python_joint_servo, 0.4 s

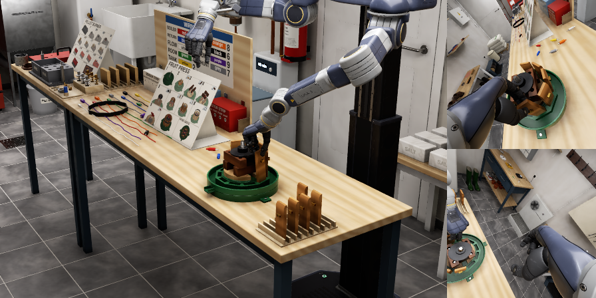R joints 62 91 -72 103 88 -71 11, 500 -212 432, 0 0 -100, 86 50 0, 28, tips 15 17 125, 15 77 125, 6 44 74, -10 40 66, -21 39 60. L joints 28 80 -122 90 98 -23 -19, 414 -1 156, -9 -2 -100, -28 96 0, 7, tips 15 -35 124, 24 -57 125, 7 -57 125, -10 -43 55, -22 -42 50. Torso joints 787. Base. Camera 1618 1647 979, -50 -78 -37, -84 54 -1
right.servo_j([1.087, 1.584, -1.263, 1.791, 1.530, -1.235, 0.191])
right.gripper.move(0.028)
right.move_thumb(0.015, 0.017, 0.125)
right.move_index(0.015, 0.077, 0.125)
right.move_middle(0.006, 0.044, 0.074)
right.move_ring(-0.010, 0.040, 0.066)
right.move_little(-0.021, 0.039, 0.060)
left.servo_j([0.485, 1.404, -2.135, 1.571, 1.717, -0.399, -0.338])
left.gripper.move(0.007)
left.move_thumb(0.015, -0.035, 0.124)
left.move_index(0.024, -0.057, 0.125)
left.move_middle(0.007, -0.057, 0.125)
left.move_ring(-0.010, -0.043, 0.055)
left.move_little(-0.022, -0.042, 0.050)
torso.move(0.787)
base.move(0.000, 0.000, 0.000)

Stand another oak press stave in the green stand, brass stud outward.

right.servo_j([1.087, 1.584, -1.262, 1.791, 1.530, -1.235, 0.192])
right.move_index(0.014, 0.076, 0.125)
right.move_middle(0.006, 0.043, 0.075)
left.servo_j([0.448, 1.437, -2.209, 1.612, 1.513, -0.309, -0.117])
left.gripper.move(0.000)
left.move_thumb(0.016, -0.055, 0.116)
left.move_index(0.022, -0.047, 0.121)
left.move_middle(0.005, -0.047, 0.121)
left.move_ring(-0.010, -0.044, 0.055)
left.move_little(-0.021, -0.042, 0.050)
